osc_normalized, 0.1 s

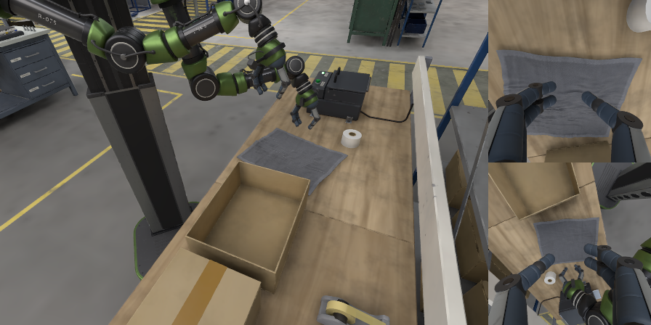R 300 457 1214, -7 6 -100, -87 -49 4, 44, tips 0 -31 145, 12 30 147, -12 30 147. L 185 672 969, 4 1 -100, 88 48 4, 37, tips 0 27 144, 12 -28 146, -12 -27 145. Camera 975 139 1573, -72 23 -66, 35 94 -5

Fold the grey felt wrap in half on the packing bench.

[-0.017, 0.021, 0.014, 0.000, 0.000, 0.000, 0.30, 0.000, 0.000, 0.000, 0.000, 0.000, 0.000, 0.000, 0.000, 0.000, -0.017, 0.021, 0.009, -0.003, 0.001, -0.006, 0.34, 0.000, 0.034, 0.014, 0.000, -0.029, 0.006, 0.000, -0.030, 0.008]
